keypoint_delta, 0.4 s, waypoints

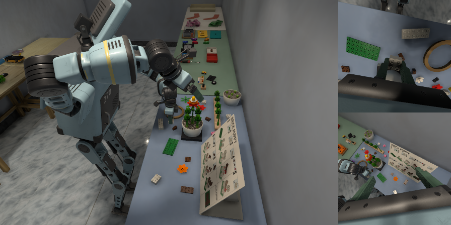R 57 422 642, 46 82 34, 59 0 -81, 110. L -18 866 992, 0 100 2, 20 -2 98, 31. Base. Camera 1753, -2 63 78, 100 3 0

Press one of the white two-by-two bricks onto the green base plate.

R500499500500501500500501500 L505545425496502469505500529 B500500500
